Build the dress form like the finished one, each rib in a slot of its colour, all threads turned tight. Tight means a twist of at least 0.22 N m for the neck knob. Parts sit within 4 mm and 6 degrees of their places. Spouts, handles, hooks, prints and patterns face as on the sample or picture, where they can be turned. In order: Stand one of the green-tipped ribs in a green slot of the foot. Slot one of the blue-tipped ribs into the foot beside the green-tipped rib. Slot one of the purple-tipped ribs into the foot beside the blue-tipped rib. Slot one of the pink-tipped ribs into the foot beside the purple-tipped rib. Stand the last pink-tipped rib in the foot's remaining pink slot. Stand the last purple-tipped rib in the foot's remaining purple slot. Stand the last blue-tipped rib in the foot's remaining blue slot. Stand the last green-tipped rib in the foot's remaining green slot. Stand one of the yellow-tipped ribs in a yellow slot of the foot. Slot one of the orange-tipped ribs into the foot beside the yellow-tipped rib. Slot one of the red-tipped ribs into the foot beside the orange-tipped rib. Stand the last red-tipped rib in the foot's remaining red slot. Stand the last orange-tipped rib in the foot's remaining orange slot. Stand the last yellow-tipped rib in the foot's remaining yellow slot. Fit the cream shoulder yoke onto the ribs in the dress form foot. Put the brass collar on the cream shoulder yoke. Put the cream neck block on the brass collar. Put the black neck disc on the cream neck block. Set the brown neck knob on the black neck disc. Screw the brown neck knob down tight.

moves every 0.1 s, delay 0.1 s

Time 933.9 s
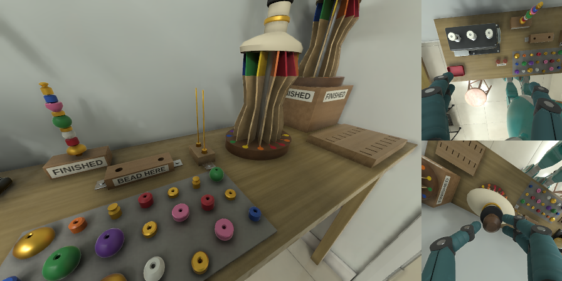C527 R535463348501600500449500414036t500473645i512526646m488526647e589423300 L404467255499600500594500533126t500575645i512426647m488426647e369443199 E481527

R500500500500447501500
R500499500500447501500
R500499500500447500500
R500500500501446500500e501504502
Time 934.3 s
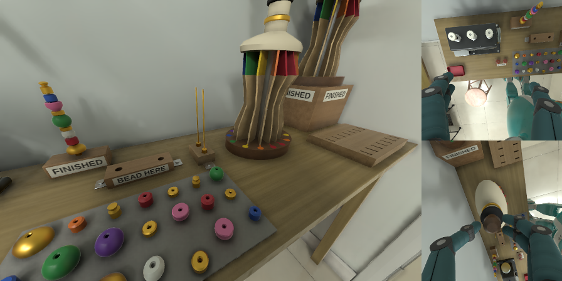C527 R535463348500600500535500406036t500473645i512526646m488526647e589425301 L404467255499600500594500533126t500575645i512426647m488426647e369443199 E481527

R500500500501446501500
R500500500500447501500
R500500500500447500500e500503502
R500501500500447500500
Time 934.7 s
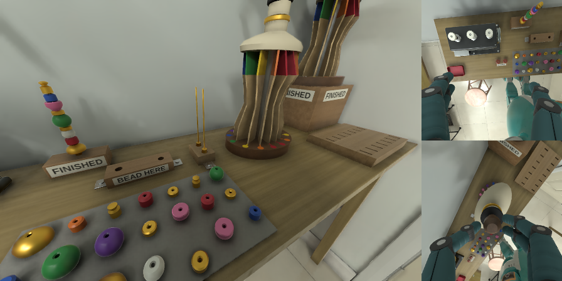C527 R535463348500600501592500460036t500473645i512526646m488526647e590427302 L404467255499600500594500533126t500575645i512426647m488426647e369443199 E481527

R500500500500446501500
R500500500500446501500
R500500500500447500500e500504502
R500500500500447500500
